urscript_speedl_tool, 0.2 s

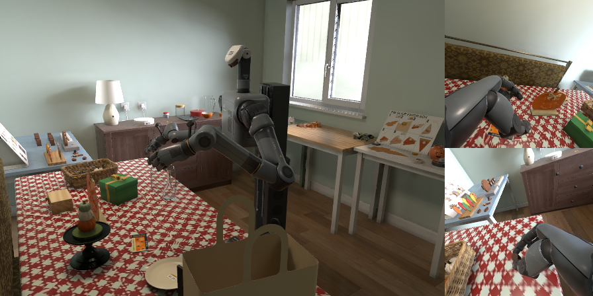R -475 595 2040, -63 64 -44, -32 29 90, 0, tips 14 34 123, 24 57 124, 6 45 63, -14 42 56. L -240 400 1217, -49 64 59, 77 0 64, 30, tips 17 -15 123, 26 -78 125, 6 -44 75, -13 -40 67. Base. Camera 715, 0 27 96, 100 -1 0

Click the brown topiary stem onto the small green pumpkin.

speedl(in_tool([0.105, -0.201, -0.003, 0.37, -0.16, -0.37]), a=5) # right
rq_move(254) # right
set_thumb([0.000, 0.000, 0.000]) # right
set_index([0.000, 0.000, 0.000]) # right
set_middle([0.000, 0.000, 0.000]) # right
set_ring([0.000, 0.000, 0.000]) # right
speedl(in_tool([0.000, 0.000, 0.000, 0.00, 0.00, 0.00]), a=5) # left
rq_move(176) # left
set_thumb([0.000, 0.000, 0.000]) # left
set_index([0.000, 0.000, 0.000]) # left
set_middle([0.000, 0.000, 0.000]) # left
set_ring([0.000, 0.000, 0.000]) # left
set_base([0.000, 0.000, 0.00])
